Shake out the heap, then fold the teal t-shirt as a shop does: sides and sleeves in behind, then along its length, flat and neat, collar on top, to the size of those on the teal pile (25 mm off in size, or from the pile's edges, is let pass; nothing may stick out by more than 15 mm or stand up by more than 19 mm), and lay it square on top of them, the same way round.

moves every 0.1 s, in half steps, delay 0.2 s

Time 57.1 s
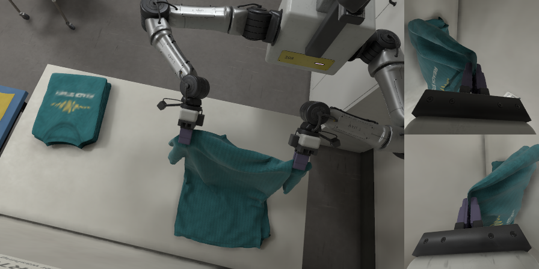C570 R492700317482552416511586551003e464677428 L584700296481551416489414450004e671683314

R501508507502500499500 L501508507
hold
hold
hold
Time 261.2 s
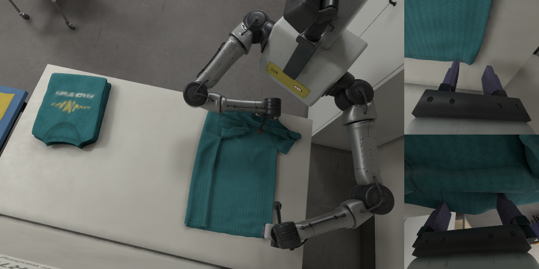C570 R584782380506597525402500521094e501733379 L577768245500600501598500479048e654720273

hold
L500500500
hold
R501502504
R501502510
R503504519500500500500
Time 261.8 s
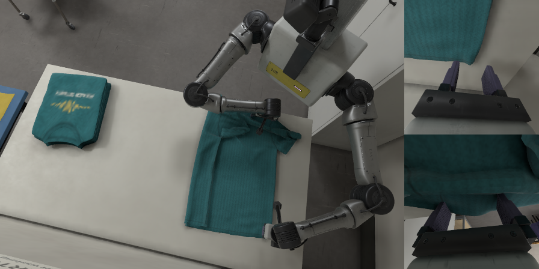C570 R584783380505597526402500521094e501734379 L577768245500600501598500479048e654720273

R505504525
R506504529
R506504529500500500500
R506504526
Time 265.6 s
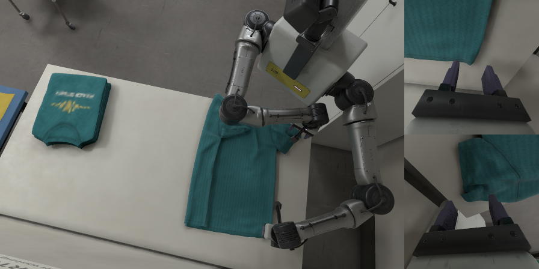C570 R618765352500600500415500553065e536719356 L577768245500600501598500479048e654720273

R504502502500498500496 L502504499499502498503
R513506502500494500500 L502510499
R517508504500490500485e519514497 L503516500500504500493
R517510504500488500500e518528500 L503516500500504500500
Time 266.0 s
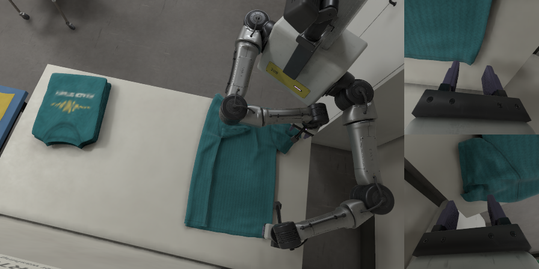C570 R618765352500600500415500553060e537719356 L577768244500600500598500478048e654720273

R515512503500490500500e515538503 L503514500500504500500
R517514501497488500500e522570510 L502514499498504501500
R517512501497488500500e533632530 L502516499498504501500
R514512504500490500500e551670554 L503516500500504500500
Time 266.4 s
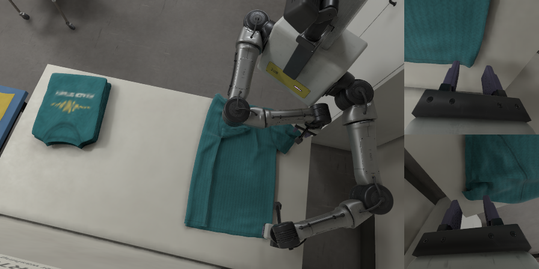C570 R622767353500600500411500546045e540724355 L578772244501600500597500476042e654721274

R512524508501490502491e552644558 L504522502500504500500
R515540508501484502500 L501532502500504500500
R514554504501482502500e501508504 L499538498
R507558502498490501500e484476487 L497536497
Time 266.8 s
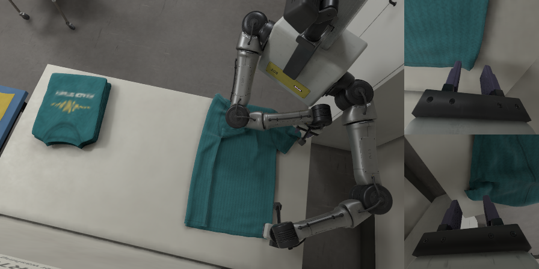C570 R624769353501600500408501540045e549753364 L578774244500600500596500473041e654723274

R503552500e481472487 L499530498
R501536502e487480490 L500520500
R501520502e490488495 L501510502
R500508500
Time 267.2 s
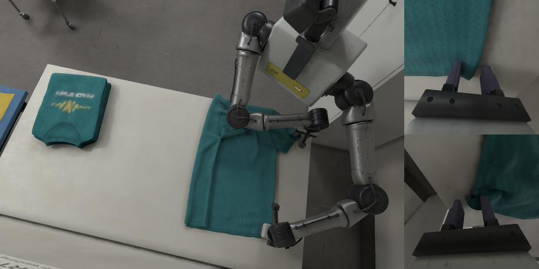C570 R627782354499600499405499531036e548752364 L578783244500600500596500472041e653726274

hold
hold
hold
R501502502502500499494 L500502500500500500493
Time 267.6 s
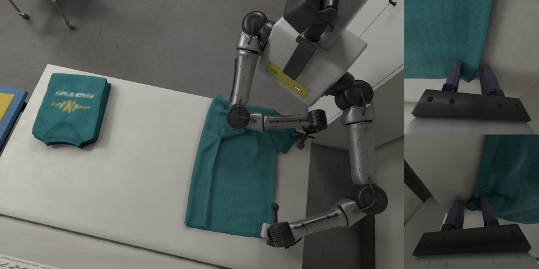C570 R627784354499600499405500531036e547750363 L578784244500600500596500472041e653726275

hold
hold
R500502500500500500504
hold
hold
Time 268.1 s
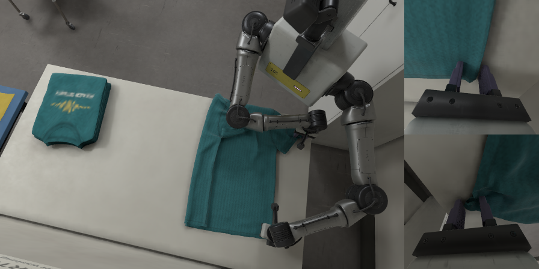C570 R627784354499600500405499531030e547750363 L578784244500600500596500472034e653726275

R501502502499500498494 L500500500500500500493
hold
hold
hold
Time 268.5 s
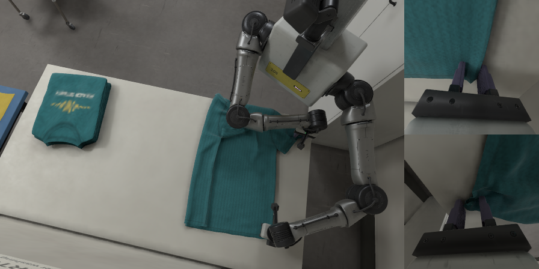C570 R627784354499600500405499531030e547750363 L578784244500600500596500472027e653726275

hold
hold
hold
hold
hold
L501502502
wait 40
R500502500502500499494 L500500500502500499493
hold
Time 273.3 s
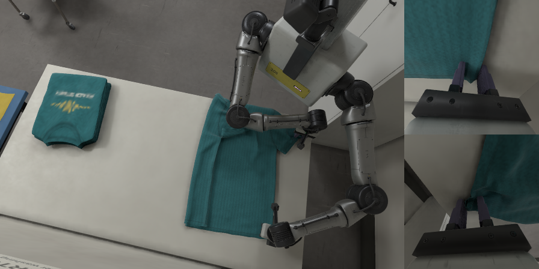C570 R627784354499600499405500531024e547750363 L578784244500600499596500472027e654726275

R500504500500500500494
L501502502499500498504
R501502502 L501502502499500498497
R501502502502500499497 L500502500500500500490
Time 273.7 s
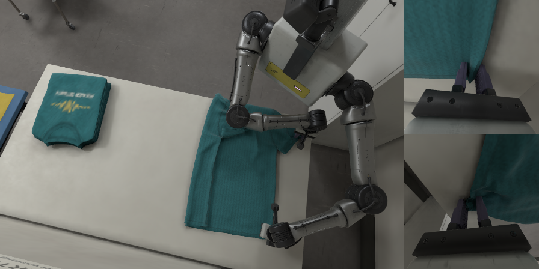C570 R627784354499600500405499531019e547750363 L578784244500600500596500472020e653726275

hold
L501502502500500500490
R501502502499500498496 L503500500500500500504
hold
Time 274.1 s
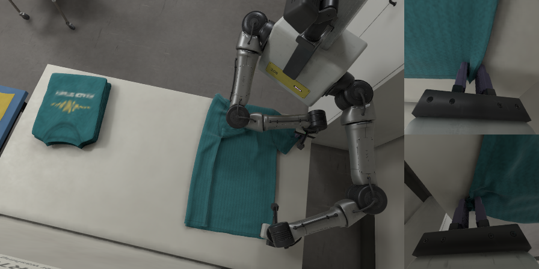C570 R627784354499600500405499531016e547750363 L578784244500600500596500472020e653726275

L500502500500500500504
hold
R500504500500502500495 L498502501500500500494
hold
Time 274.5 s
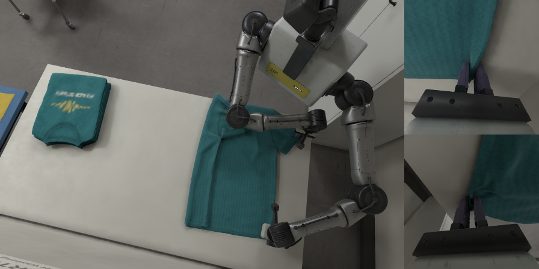C570 R627784354500600499405500531013e547750363 L578784244500600500596500472014e653726275

hold
hold
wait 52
R498484501502498499500 L500494500
R496466501 L498488501
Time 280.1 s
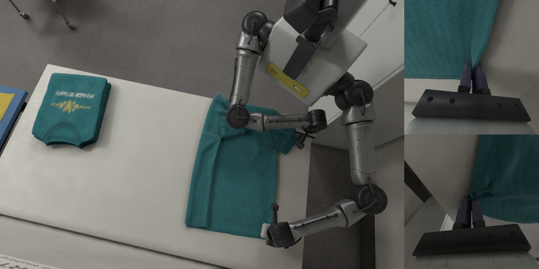C570 R627784354500600499405500532007e547750363 L578784244500600500596500472008e653727275

R491452502502498499495e490466485 L496482501500498500500
R487446500e483444477 L493480501500498500495
R483442501500498500500e478426474 L490478501
R479438503500498500500e475426480 L488478502
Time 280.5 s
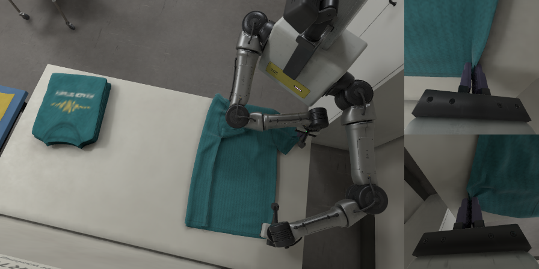C570 R626780355500600500405500531006e546746361 L578782244500600500596500472007e653726274

R471436506e469424485 L488478502500498500500
R464436507500498500500e461412488 L487478503
R457438508500496500500e454414495 L484480503
R450440509e449434504 L479480503500498500500
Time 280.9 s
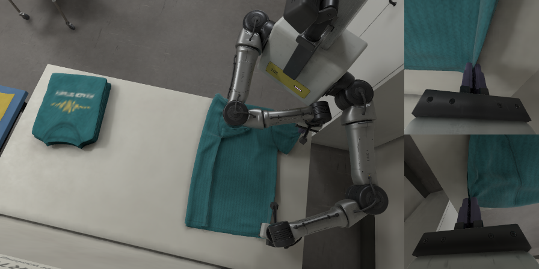C570 R622767355501600500404501529003e540731357 L576778245500600500596500473003e652724274

R444444511502498499500e442434512 L477482504
R442450512502496499500e439436518 L478484505502498499500
R461470507e462464514 L487490503
R486490502
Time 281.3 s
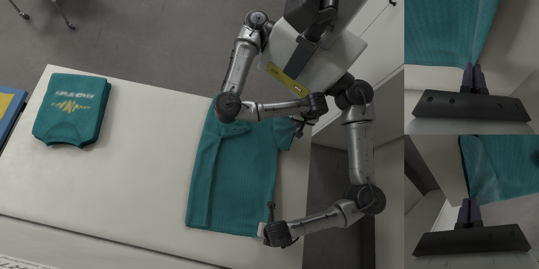C570 R613753357501600500404501528003e529714357 L572773245500600500597500474003e648722274

hold
hold
hold
hold
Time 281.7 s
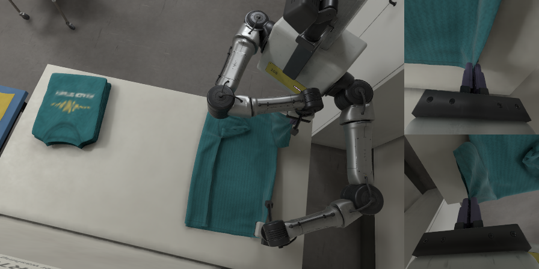C570 R606748358501600500403501526003e524710359 L570772246501600500597499475003e646722274

L497500500
R500502500
hold
hold
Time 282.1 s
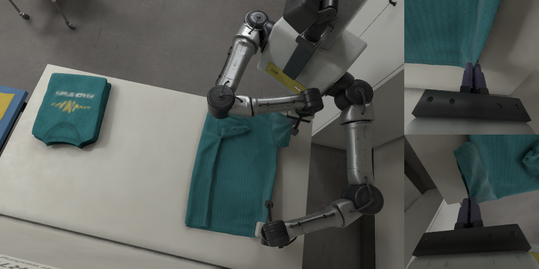C570 R606748358501600500403501526003e524710359 L570772246501600500597500475003e646722274

hold
hold
R468484506499500496500 L490496501499500498500
R437468512498498491500 L479492503498498494500
R416468516498496488500 L468492506498498491500e462488501
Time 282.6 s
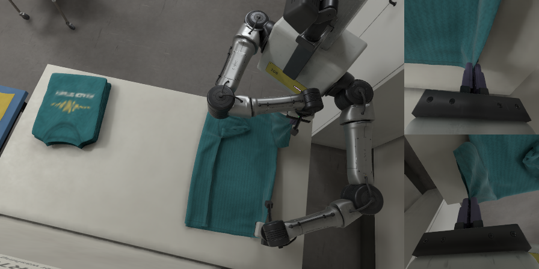C570 R606748358501600500403501526003e524710359 L570772246501600500597500475003e646722274

R415476517497496484500 L468494509497498487500e452486502
R419486516496498480500 L475496505497498484500
R422494517493498477500 L477500504496498483500
R421504518494496474500 L475502505496498483500
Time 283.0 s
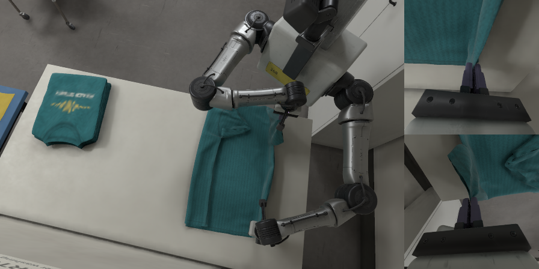C570 R590742361510599498403510524003e506710370 L564770247507600499597493476003e639720274

R421510518494496474500 L474502506494498481500
R424518515494498474500 L475504505494498481500
R428524514494498474500 L479506503496498480500
R434532515494498474500 L481510503496498480500
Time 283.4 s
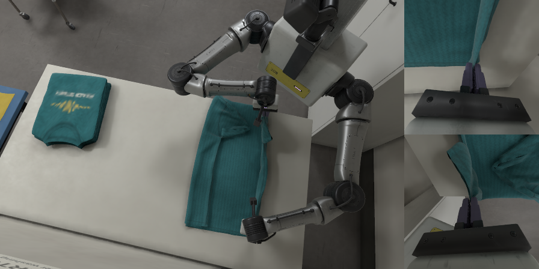C570 R574742365529596494407529521003e486720392 L559770248520598496596480478003e627719276

R438536514494498474500 L480512504496500483500
R444540511493498477500 L483514504495500485500
R448544510494498481500 L487512503495498485500
R455546509494498484500 L488512502497498487500
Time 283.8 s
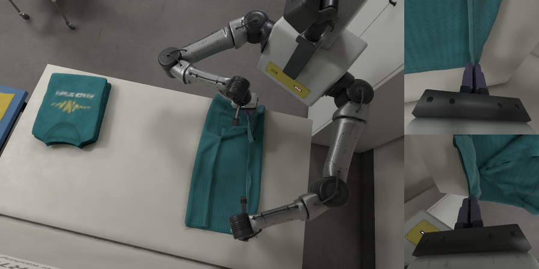C570 R561748368545589490413546518003e475732420 L555772248532595494593468480003e616719279

R461546507495498485500 L488514502497500490500
R467544504495498488500 L488514502498500491500
R473542505497498490500 L491512502496498493500
R480540504 L493512501498498494500
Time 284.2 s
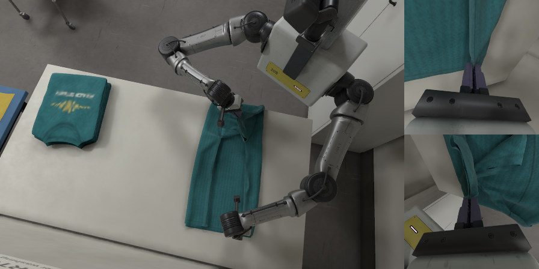C570 R549758370558581488421559514003e474739439 L552775249542591491589458482003e608721283

R484536503499500496500 L496510501
R490522501 L497506500499500498500
hold
hold
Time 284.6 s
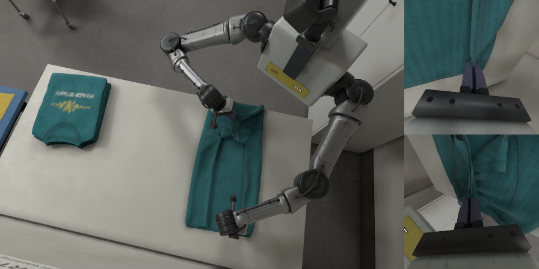C570 R544767371562577487424564512003e475743447 L550778250545589491587454483003e603722286

hold
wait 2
R503498500 L502498499
hold
L502500499
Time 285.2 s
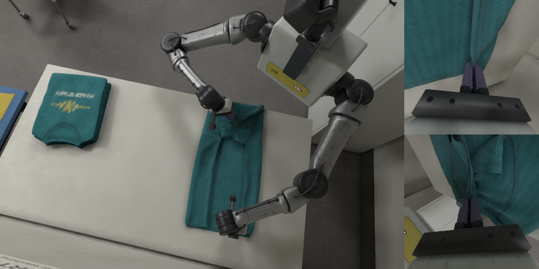C570 R544768371562577487424564512003e476743448 L550778249546588490587453483003e603722286

hold
hold
R497504500 L498502501
R493508501499498498500 L496504501
R487516503 L490506503500500497500
